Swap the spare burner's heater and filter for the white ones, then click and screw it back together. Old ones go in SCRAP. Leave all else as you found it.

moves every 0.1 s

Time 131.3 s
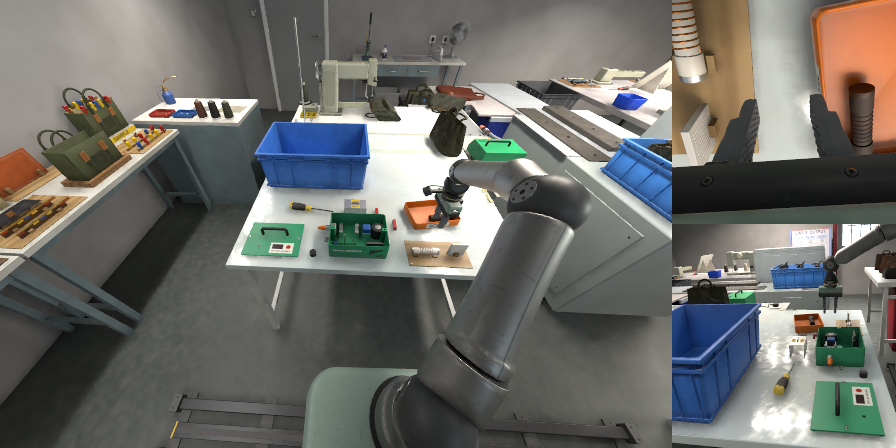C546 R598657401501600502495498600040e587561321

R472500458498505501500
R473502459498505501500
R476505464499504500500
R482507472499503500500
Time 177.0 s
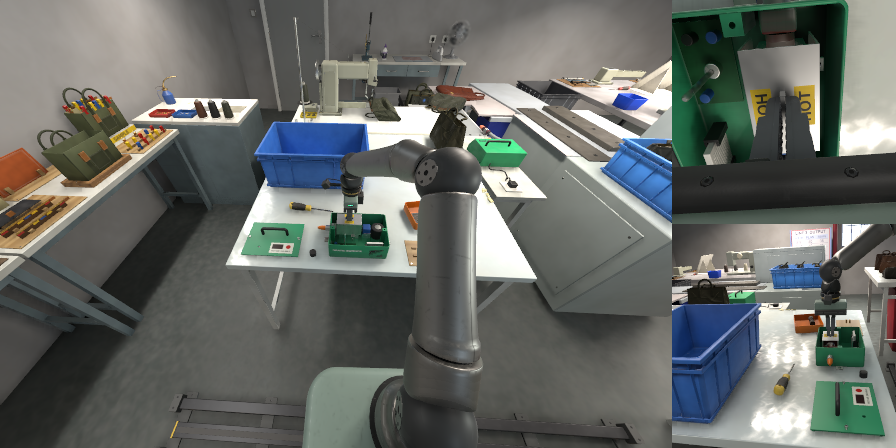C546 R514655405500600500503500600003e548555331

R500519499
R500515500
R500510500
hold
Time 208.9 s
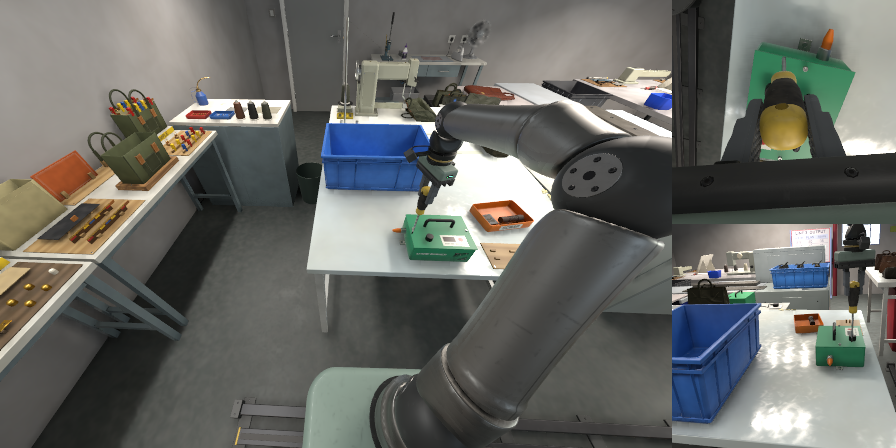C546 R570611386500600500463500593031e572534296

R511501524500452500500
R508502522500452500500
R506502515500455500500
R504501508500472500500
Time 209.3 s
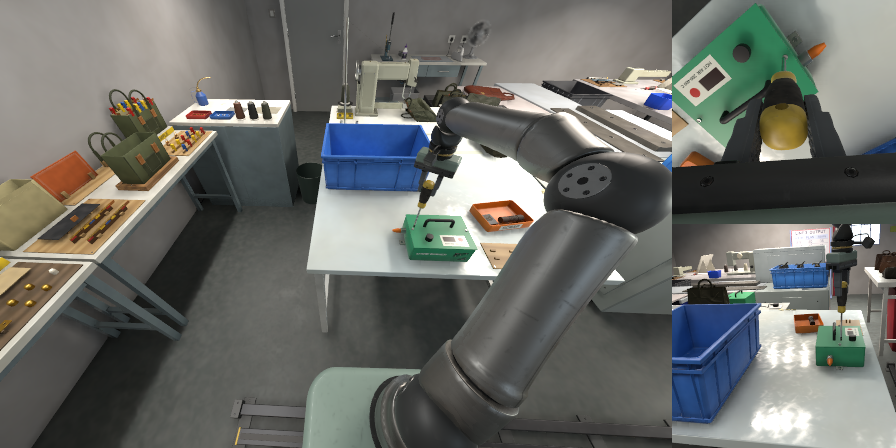C546 R573612394500600500413501550031e581543304

hold
R500499500501499500500
hold
hold
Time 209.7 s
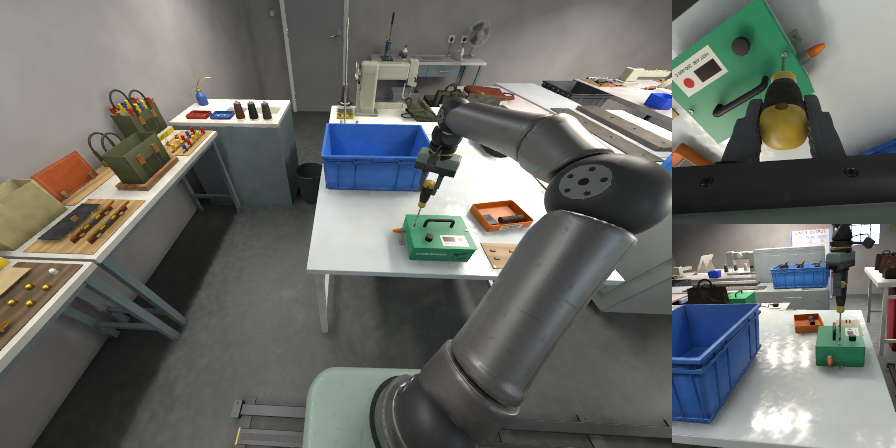C546 R573612394500600500412500547031e582543304

R499504500499500501490
R499507501499500501490
R500507501500500500490
R499505500
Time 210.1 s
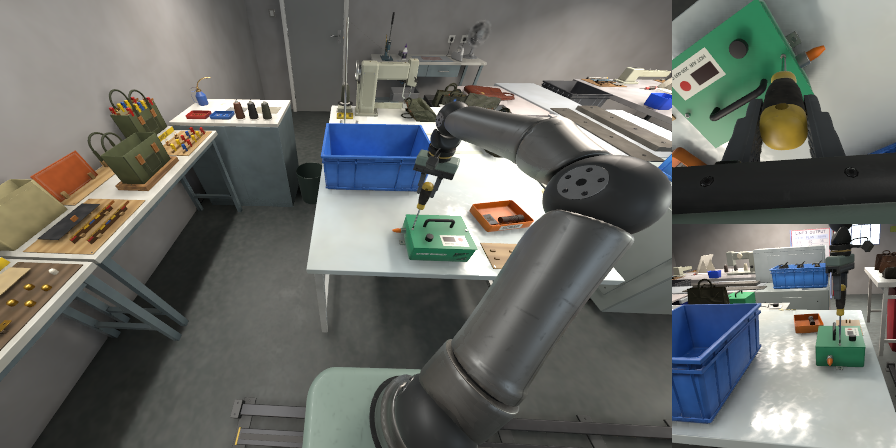C546 R573614394500600500412500547031e582544305

R500504500
R500504500500504501500
R500503500500522501500
R500503500500541500500
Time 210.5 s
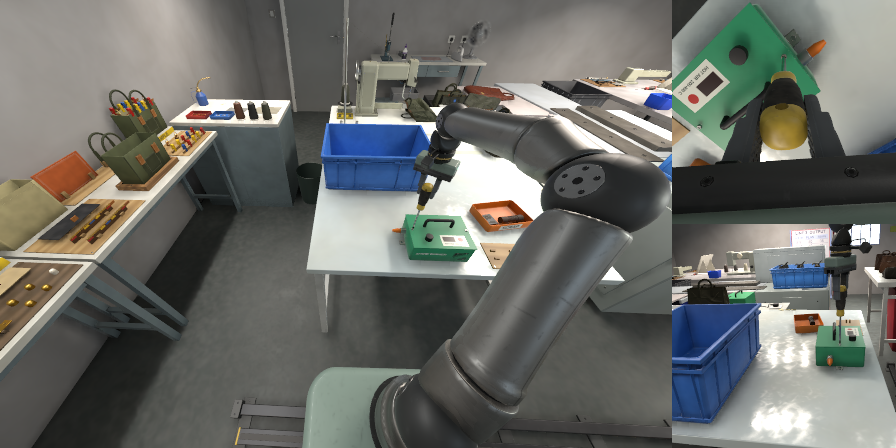C546 R573615394500600500424500565031e581544305

R499503500500549500500
R500503500500551500500
R500503500500552501500
R500503500500552500500e490496500
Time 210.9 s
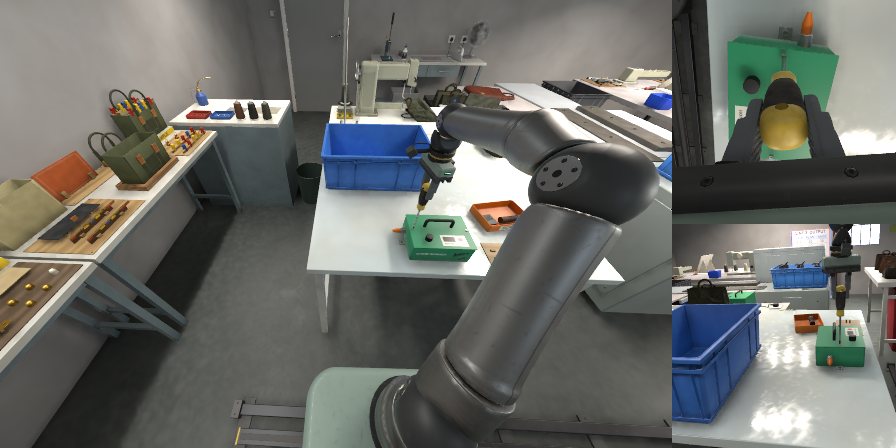C546 R573615394500600500491500600031e575541305

R500503500500552500500
R500503500500552500500
R500503499500552500500
R500503499500549500500
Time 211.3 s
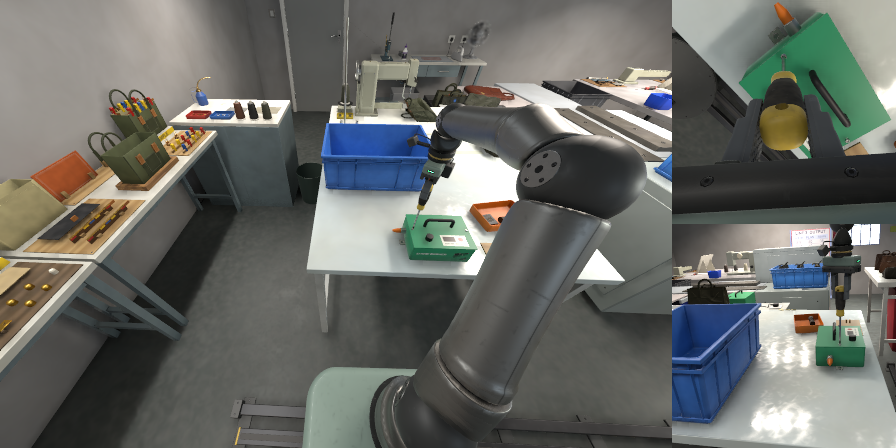C546 R573615394500600501563500577031e570539305

R500503500500531500500
hold
R500503500500502500500
hold
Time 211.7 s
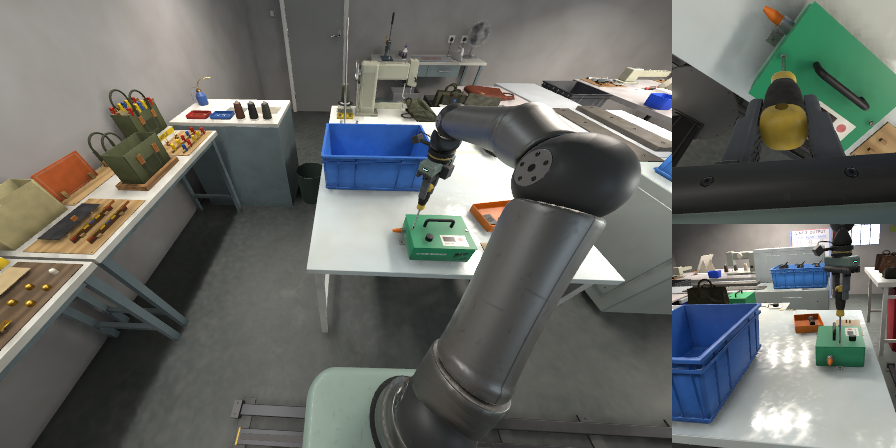C546 R573615394500600501576499565031e568538305

R500503500500505500500
R500503500500525500500
R500503500500547500500
R500503500500557500500
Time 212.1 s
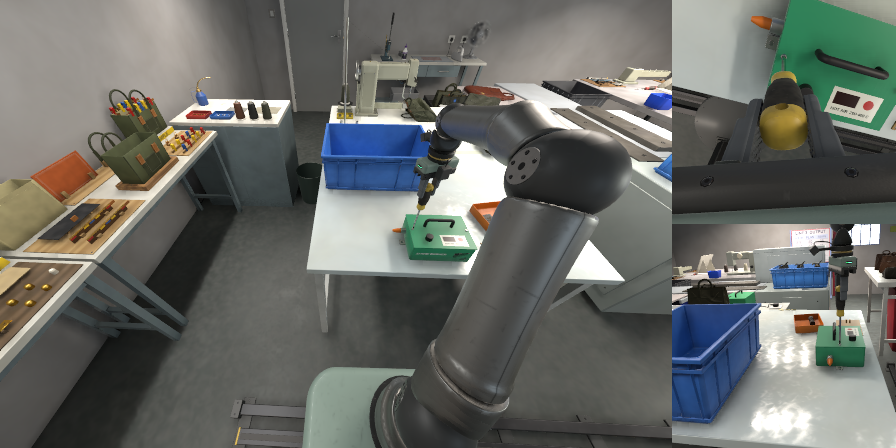C546 R573615394500600501597500523031e566537306

R499503500500559500500
R499503500500560500500e491499502
R499503500500560500500
R500503500500560501500
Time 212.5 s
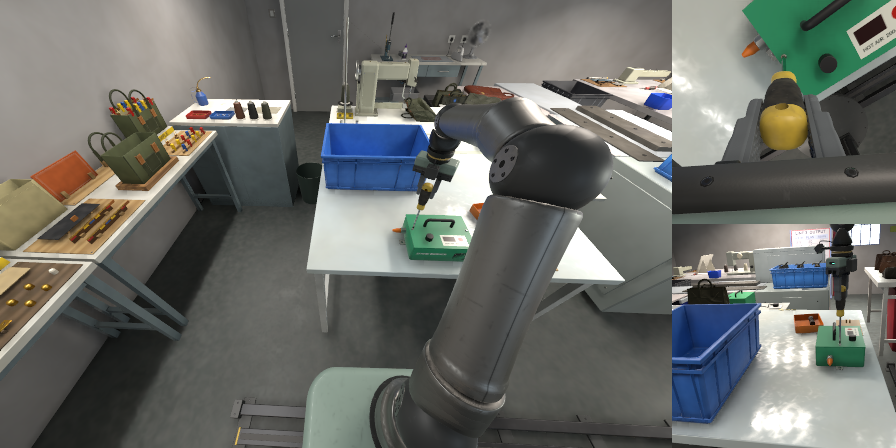C546 R573615394501600501578500438031e561536306

R500503500500560501500
R499503500500560500500
R499503500500560500500
R499503501500559501500
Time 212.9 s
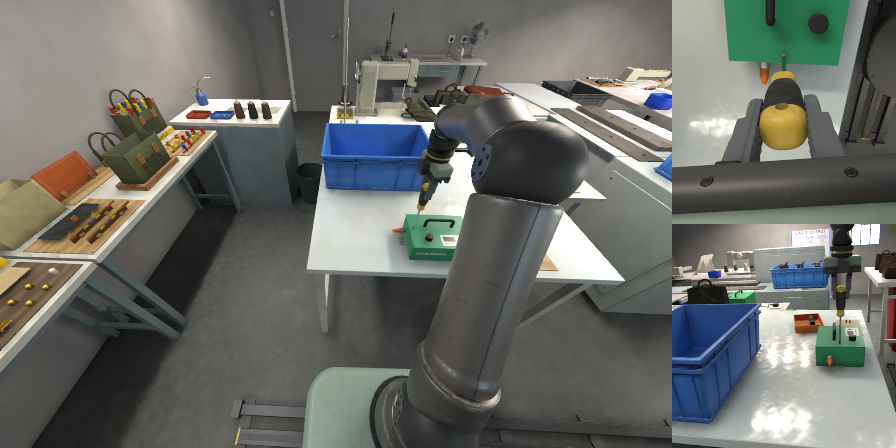C546 R573615394501600500500500400031e556536307

R500503501500559501500
R499503501499560501500
R499503501500556500500e494501504
R499503500500535500500
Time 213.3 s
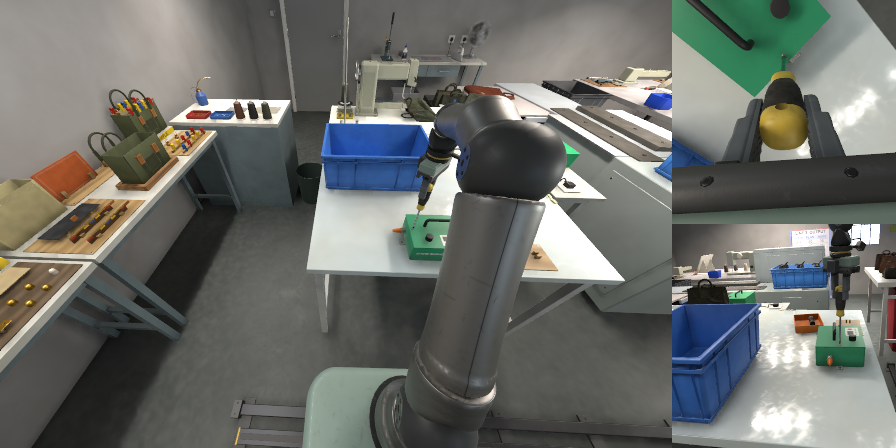C546 R573615394501600500431500427031e552536309

R500503500500513501500
hold
hold
R499500500
R499498500500496501500
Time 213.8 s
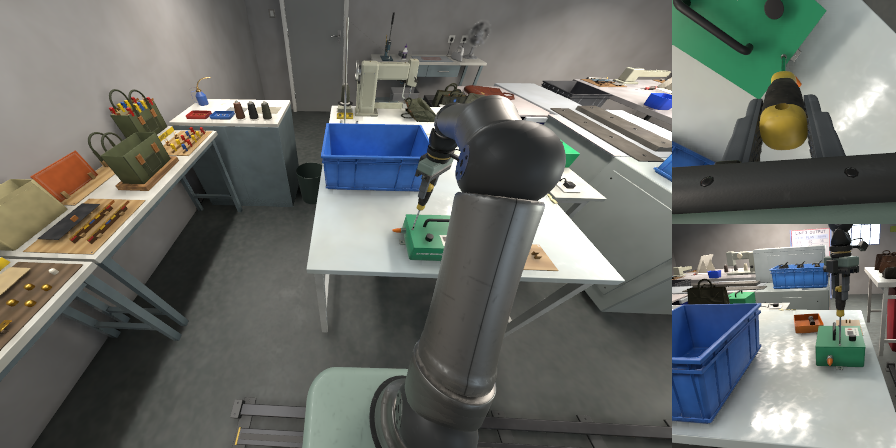C546 R573615394501600500423500436031e551536309

R499497499500475501500
R499498499500453501500
R500500499500443501500
R501500499500441500500
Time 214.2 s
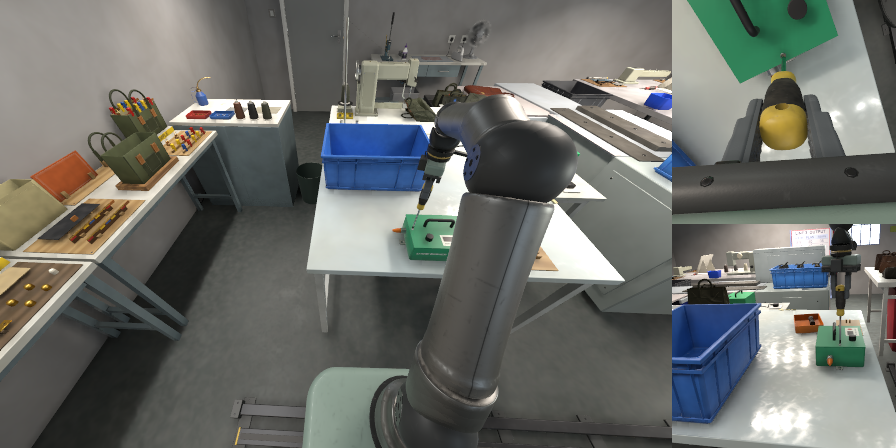C546 R573614394500600500472500404031e554536308

R500500499500441500500
R500500500500442500500
R501500500500442500500
R501500500500441500500
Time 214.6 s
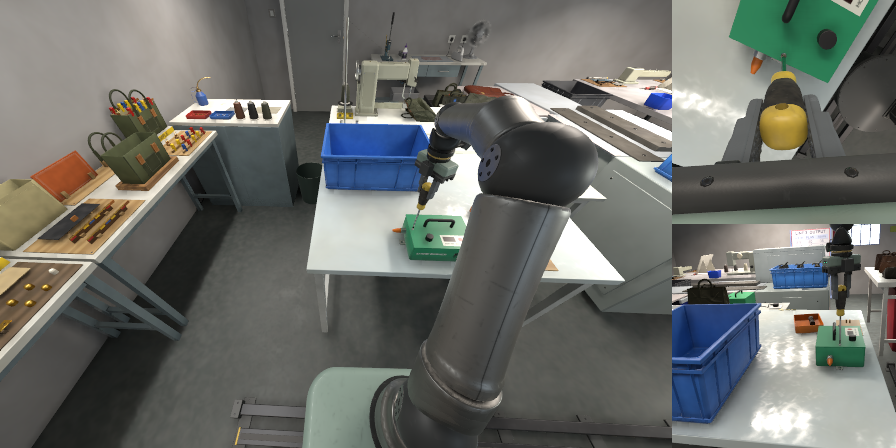C546 R573614394501600500558500418031e558536307

R501500500500441500500e514502497
R501500500500441500500
R501500500500441500500
R500500500500441500500
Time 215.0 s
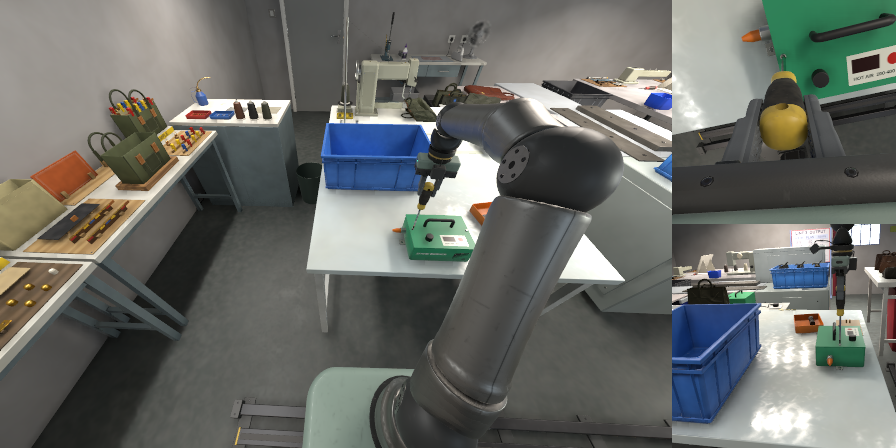C546 R573614394500600501600500494031e563537306

R500500500500441500500
R501499500500441500500
R501499501500441500500
R500500501500442500500e516506500
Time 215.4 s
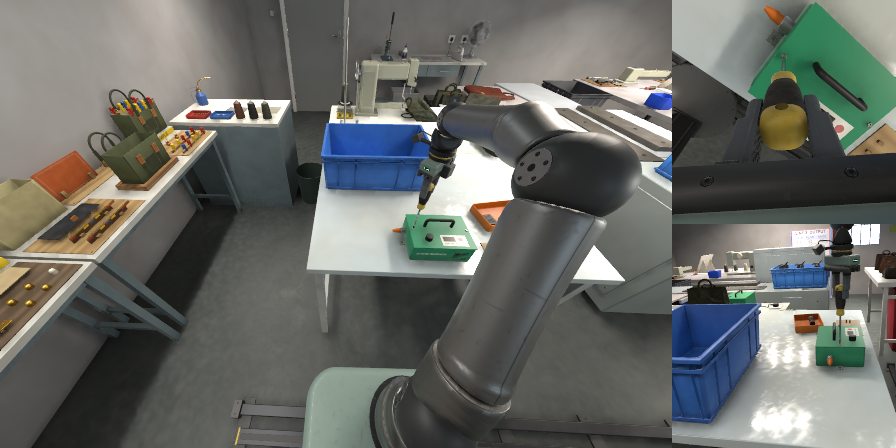C546 R573614394500600501567500575031e569538305

R499500501500441500500
R500500501500441500500
R499500501500441500500
R500500500500441500500
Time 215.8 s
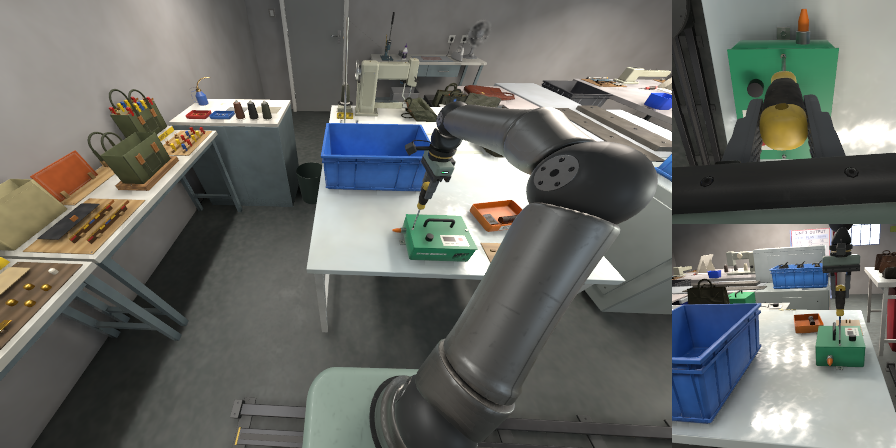C546 R573614394500600500484500599031e575541305

R500500500500441500500
R499500500500446500500
R499503501500466500500
R500504500500492500500
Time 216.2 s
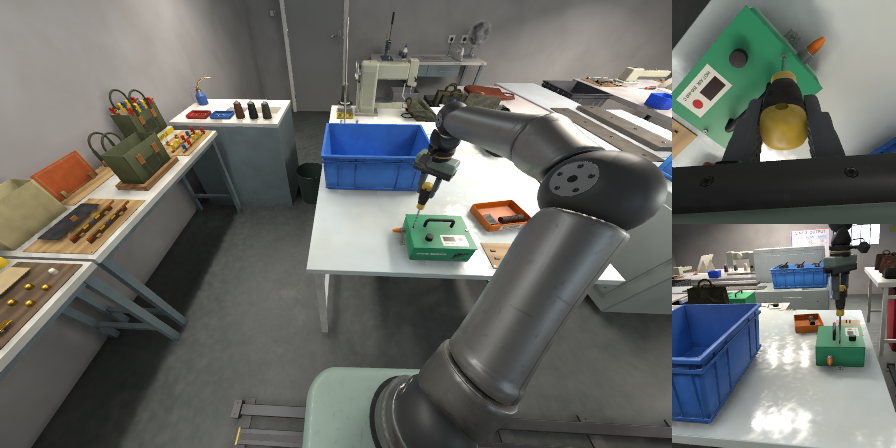C546 R573615395500600499421500562031e580543306

R500504500500523501500e499499500
R500503500501546501500
R500503500500556500500
R500503500500558500500
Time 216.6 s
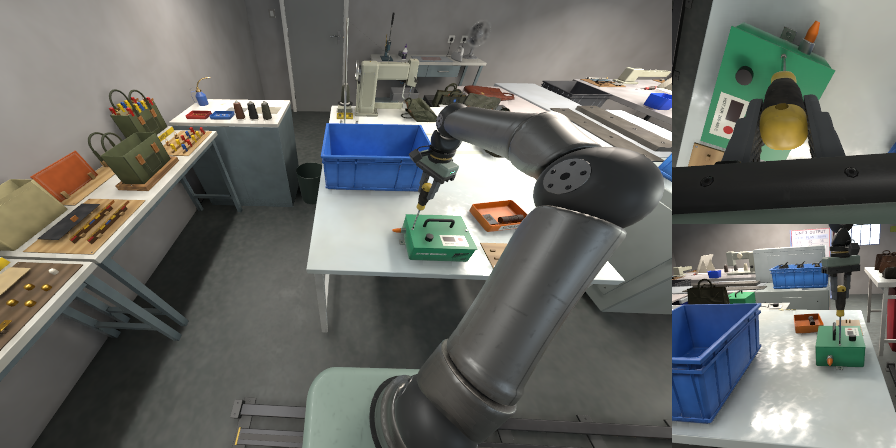C546 R573615395500600500465500594031e577541306

R500503500500559500500
R500503500500559500500
R499503500500558500500
R500503499500559500500
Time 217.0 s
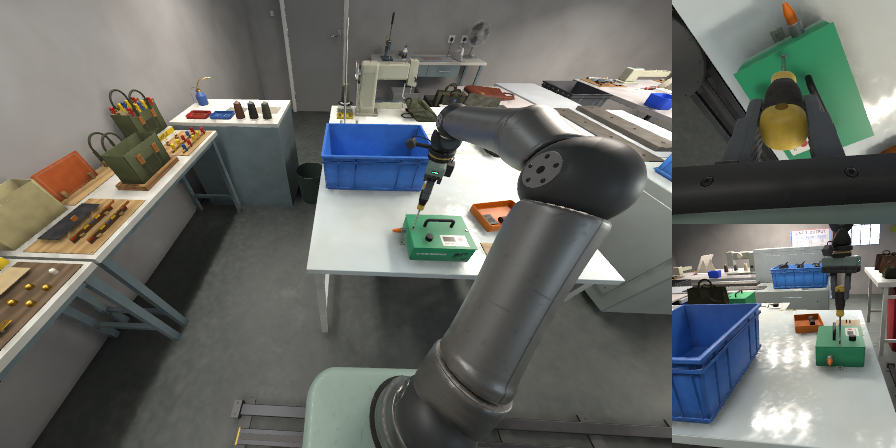C546 R573615394500600500549500587031e570539306

R500503499500559500500e489496500
R500503500500559500500
R499503500500559500500
R499503500500559500500
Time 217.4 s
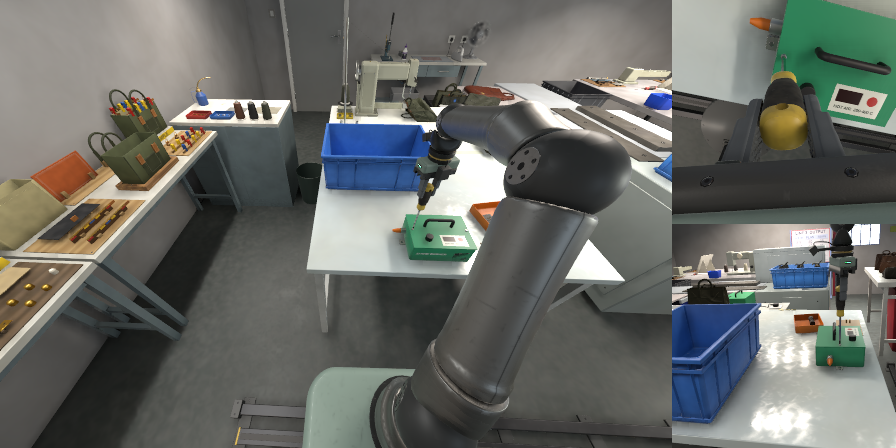C546 R573615394500600501598500518031e565537306

R499503500500559500500
R500503500500558500500
R499503500500559500500
R499503500500559500500
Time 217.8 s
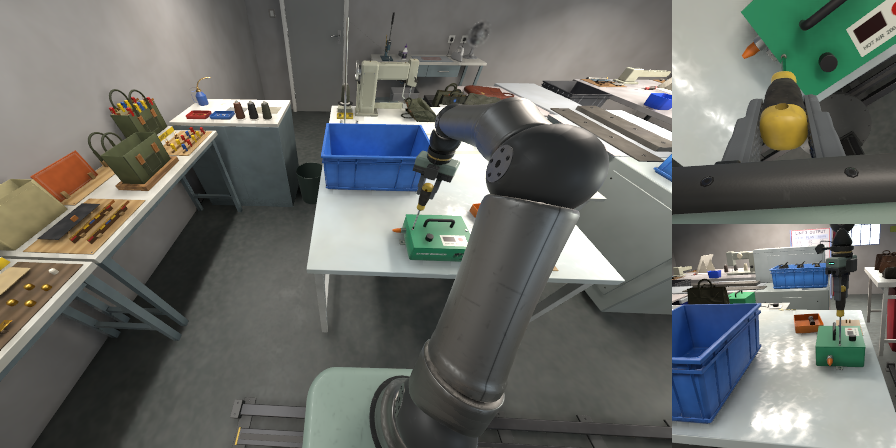C546 R573615394501600501577500436031e559536307

R499503500500559501500e493501503
R500503500500559501500
R500503500500559501500
R499503501499558500500
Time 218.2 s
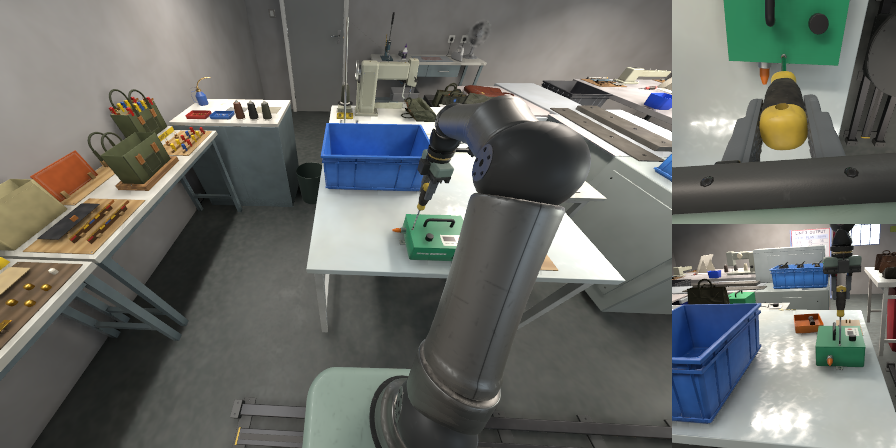C546 R573615394501600501500501400031e555536307

R499503501499558500500
R499503501500559501500
R500503500500559501500
R499503501500555500500
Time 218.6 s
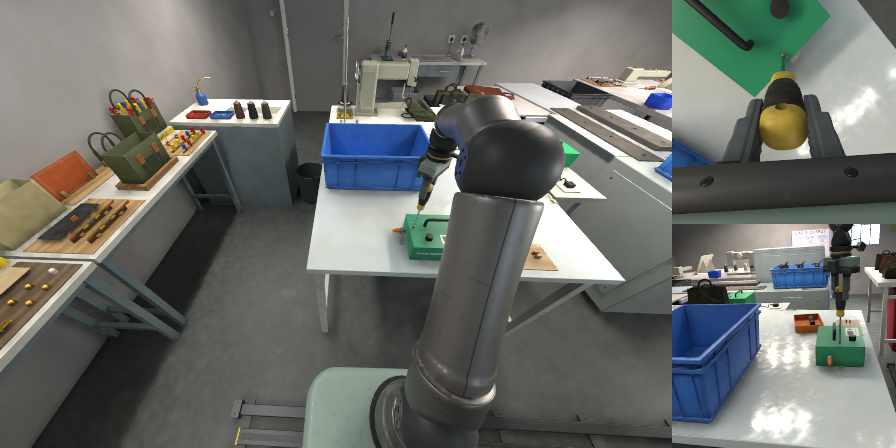C546 R573615394500600500431500428031e551536309

R499503501500535500500
hold
R500503500
R500503500500501501500
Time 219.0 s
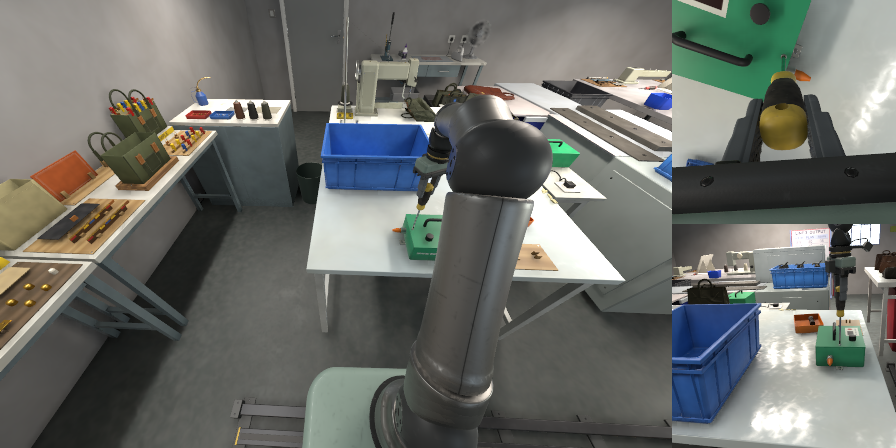C546 R573615395501600499408500461031e549536310

hold
R499502500
R499500500
R499498500500497501500
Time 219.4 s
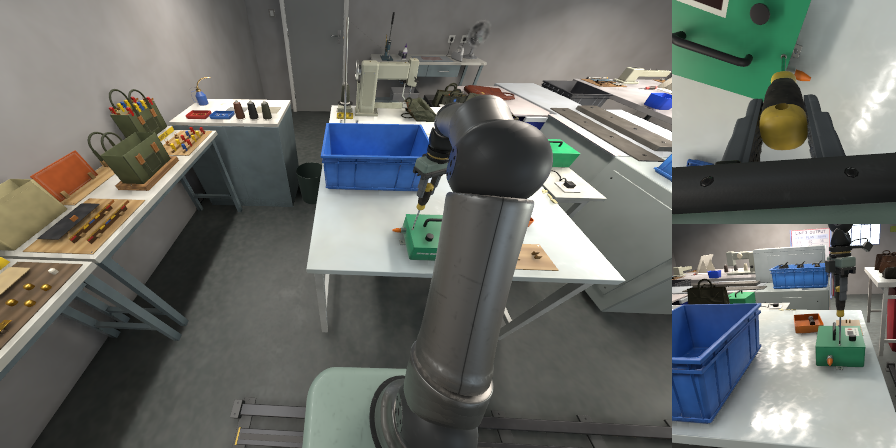C546 R573615394501600499408500461031e549536310

R499498500500476501500
R499498499500453501500e511498496
R500499499500443501500
R501500499500442501500
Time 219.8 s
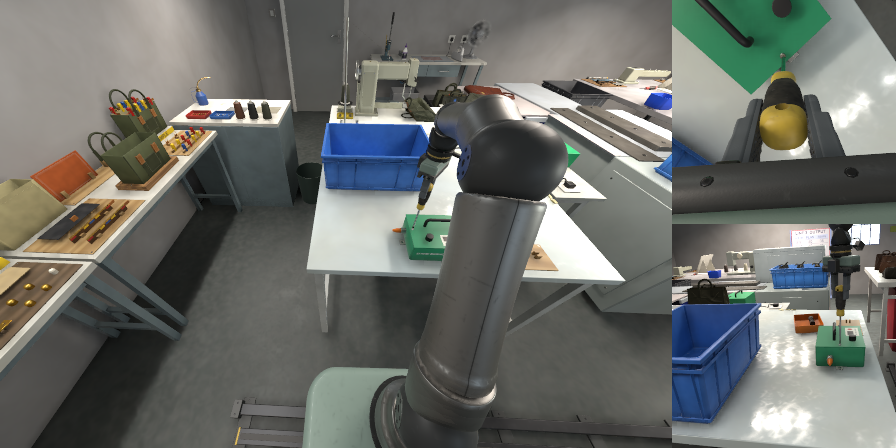C546 R573615394500600500445500417031e552536309

R500500499500441500500
R500499499500441500500
R500499499500441500500
R501500500500441500500
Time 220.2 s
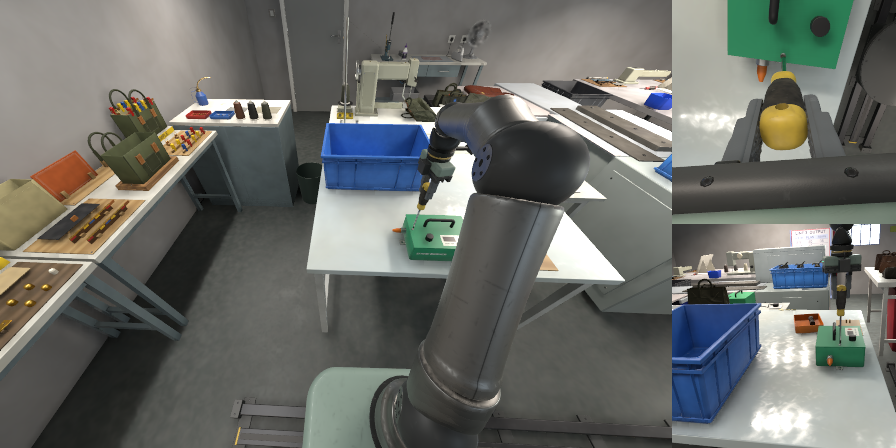C546 R573614394501600500520500402031e556536307

R501500500500442500500
R501500500500441500500e514501497
R500500500500441500500
R501500500500441500500
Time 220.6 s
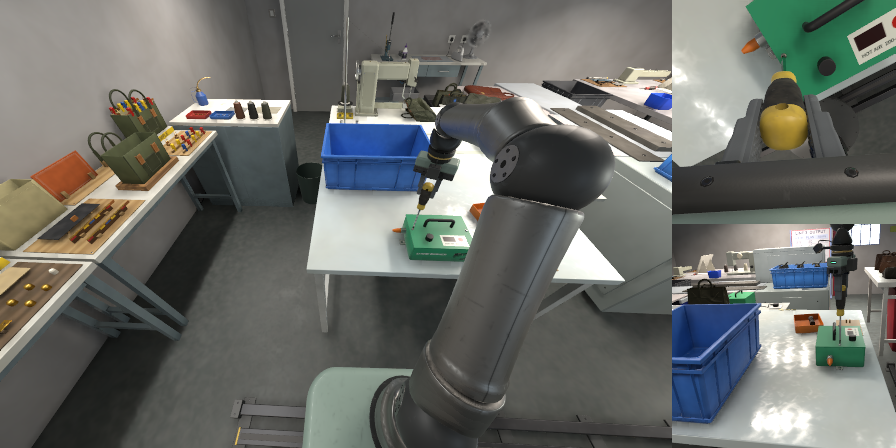C546 R573615394501600501589500454031e562536306

R500500500500441500500
R501500500500441500500
R501500501500441500500
R500500501500441500500
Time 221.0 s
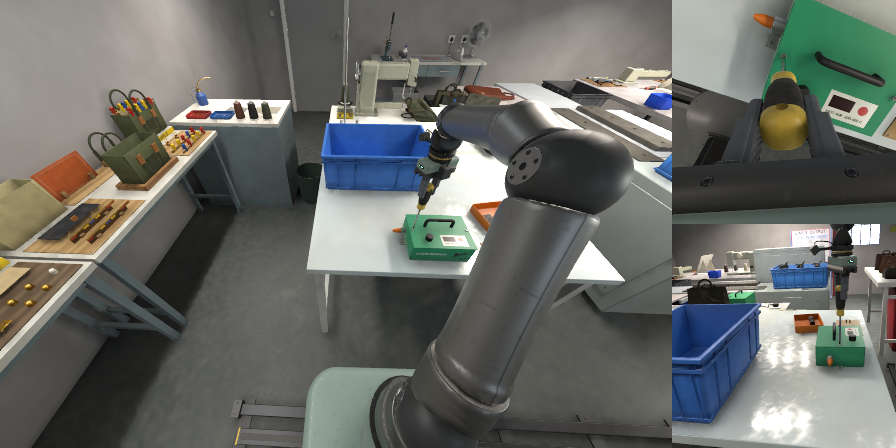C546 R573615394500600501586500551031e566537305

R500500501500441500500e516505499
R500500501500441500500
R501500501500441500500
R499500500500441500500
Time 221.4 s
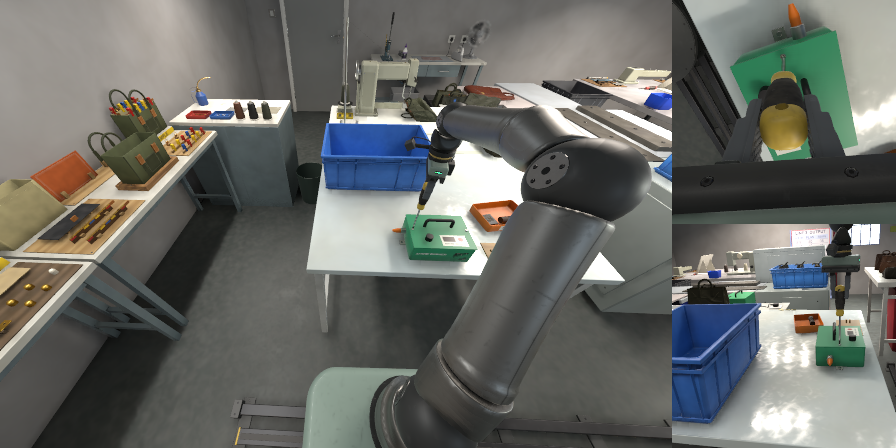C546 R573615394500600500514500599031e573540305

R499500500500441500500
R499500500500445500500
R500502500500466500500
R500504500500492500500
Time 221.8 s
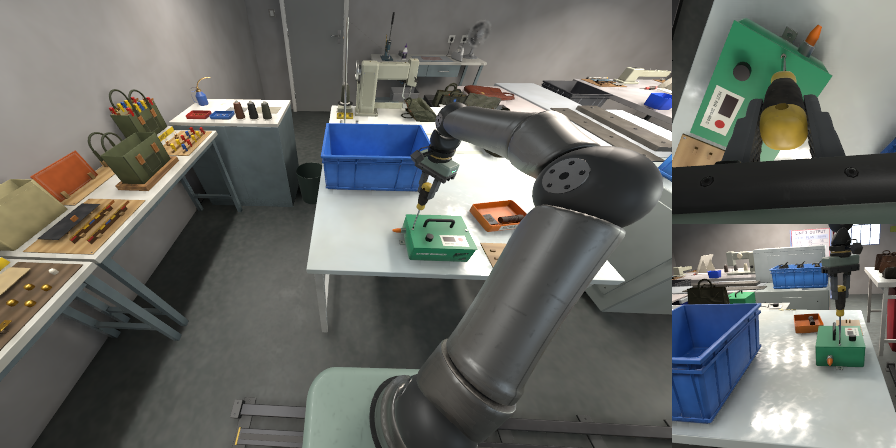C546 R573615394500600500444500583031e577542305

R500504500500521500500
R500504500500544501500e493497500
R500503500500554500500e490496500
R500503500500555500500
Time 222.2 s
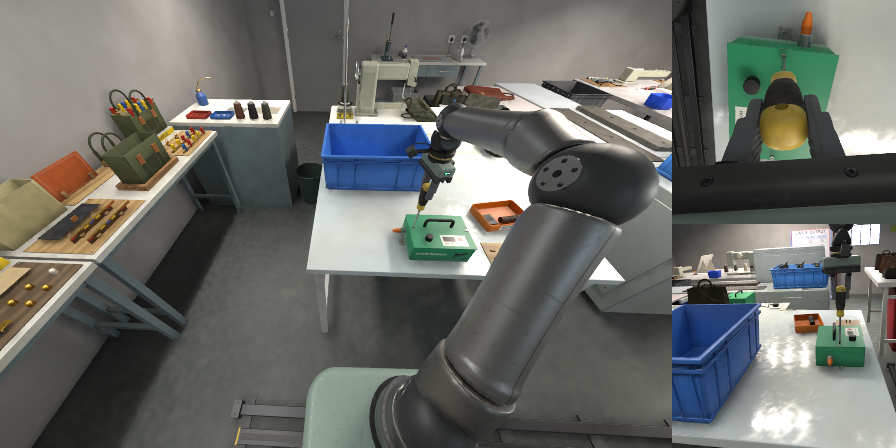C546 R573615394499600500482500598031e575540305

R500503500500555500500
R500503499500556500500
R500503499500556500500
R500503500500556500500
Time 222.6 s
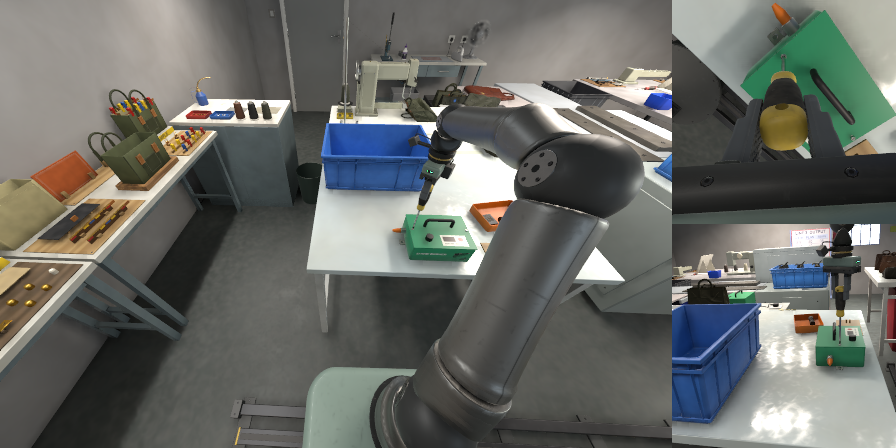C546 R573615394500600501568500573031e569538305

R499503500500556500500
R499503500500555500500
R499503500500555500500
R500503500500556500500
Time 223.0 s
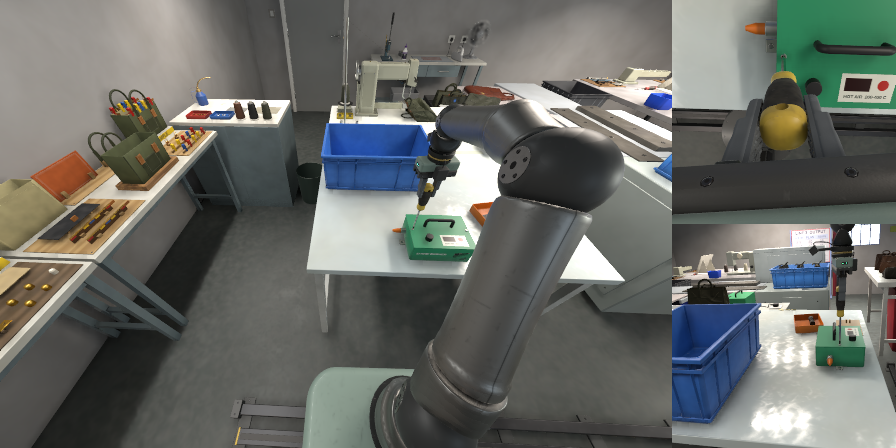C546 R573615394500600501600500499031e563537306

R499503500500556500500e492499502
R499503500500556501500
R500503500500556501500
R499503500500555500500
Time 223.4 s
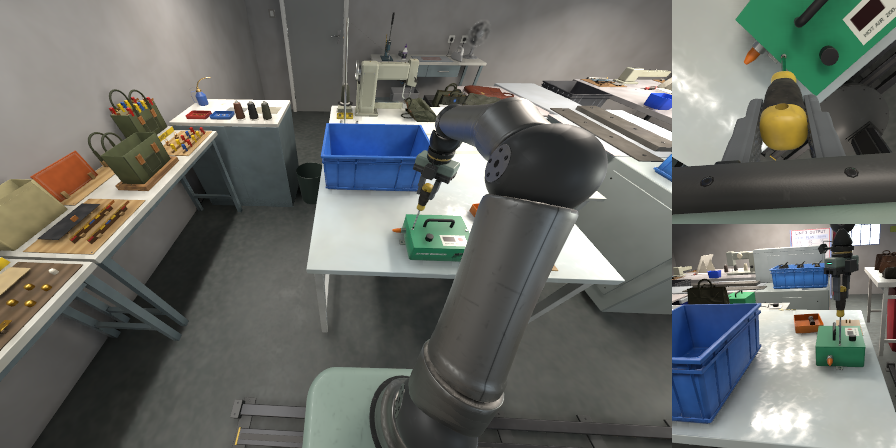C546 R573615394501600501567500426031e559536307

R499503501499556500500
R499503501500556501500
R499503500500555501500
R499503500500556500500
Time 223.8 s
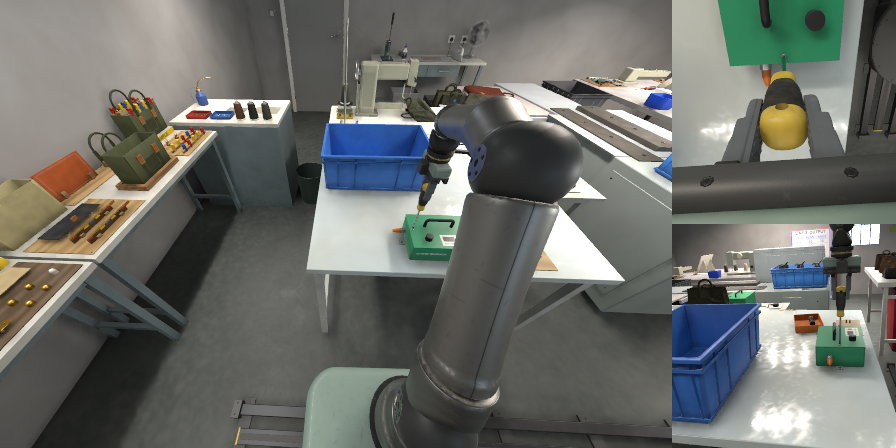C546 R573615394501600500491500400031e554536308

R499503501500556501500
R500503501500556501500
R500503501500555501500e494502504
R499503501500552500500
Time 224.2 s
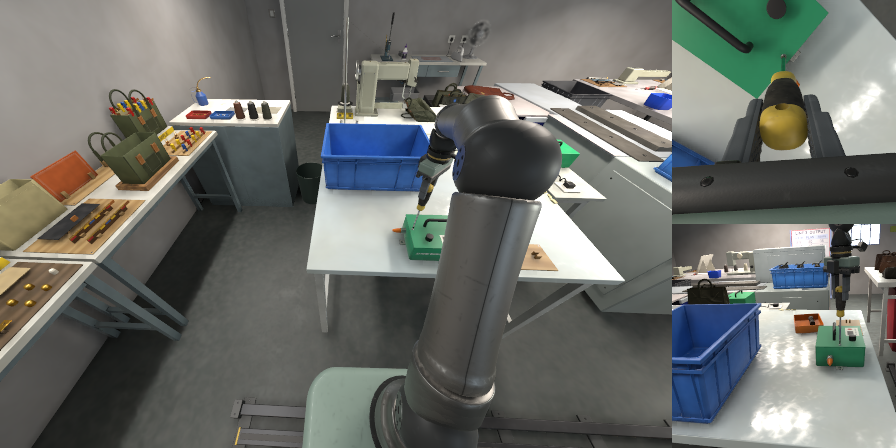C546 R573615394500600500420500440031e550536309

R499503501500533500500
hold
R500503500500503501500
hold
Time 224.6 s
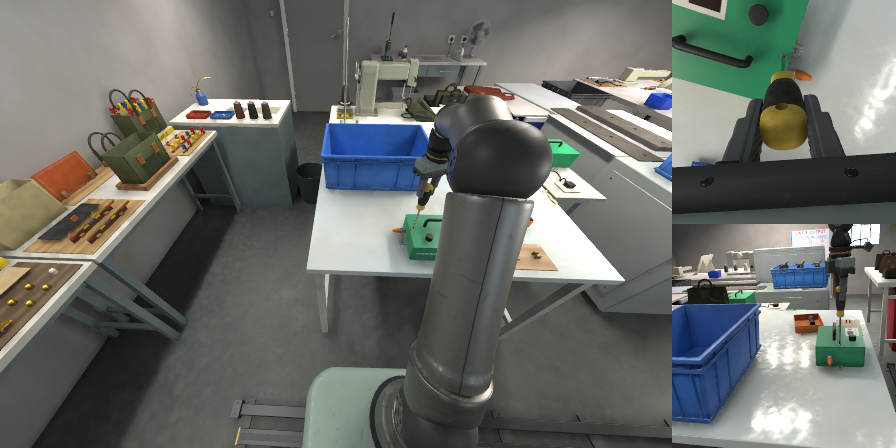C546 R573615395501600499407500464031e549536310

R500502500
R499500500
R499498500500496501500
R499498500500476501500
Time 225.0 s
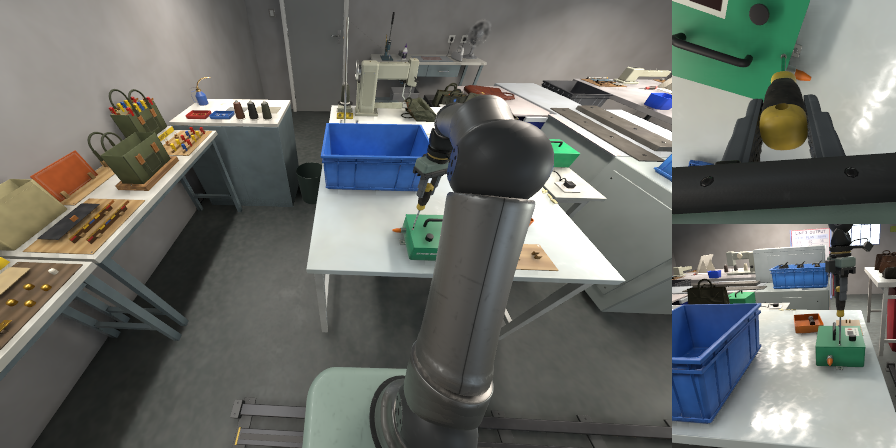C546 R573615394501600500409500458031e549536310

R499498500500454501500
R500499499500443501500
R500500499500441501500
R500500499500441500500
